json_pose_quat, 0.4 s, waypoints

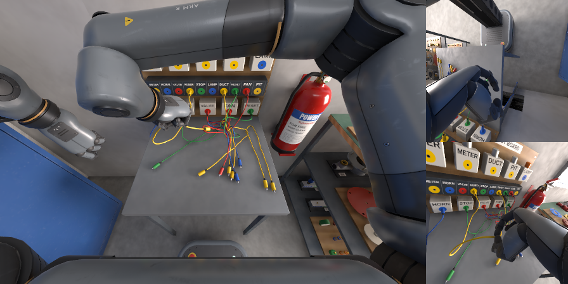R 436 119 993, 18 20 -96, 71 -71 -1, 0, tips 19 42 107, 25 55 108, 6 45 64, -14 43 56. L 408 372 954, 62 30 -72, 44 63 64, 6, tips 17 -30 107, 25 -63 109, 6 -44 75, -13 -40 67. Base. Head 0 50. Camera 128 0 1281, 65 0 -76, 0 -100 0
{"right": {"position": [0.436, 0.119, 0.993], "rotation": [0.059, -0.916, -0.378, -0.123], "gripper": 0.000, "thumb": [0.019, 0.042, 0.107], "index": [0.025, 0.055, 0.108], "middle": [0.006, 0.045, 0.064], "ring": [-0.014, 0.043, 0.056]}, "left": {"position": [0.408, 0.372, 0.954], "rotation": [0.253, 0.334, 0.866, 0.273], "gripper": 0.006, "thumb": [0.017, -0.030, 0.107], "index": [0.025, -0.063, 0.109], "middle": [0.006, -0.044, 0.075], "ring": [-0.013, -0.040, 0.067]}, "base": [0.000, 0.000, 0.000], "head": [-0.001, 0.869]}

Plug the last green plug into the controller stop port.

{"right": {"position": [0.380, 0.134, 0.987], "rotation": [0.053, -0.929, -0.346, -0.122], "thumb": [0.019, 0.047, 0.104], "index": [0.025, 0.049, 0.106], "middle": [0.006, 0.045, 0.063], "ring": [-0.013, 0.043, 0.057]}, "left": {"gripper": 0.007, "thumb": [0.017, -0.031, 0.107], "middle": [0.006, -0.044, 0.076]}}
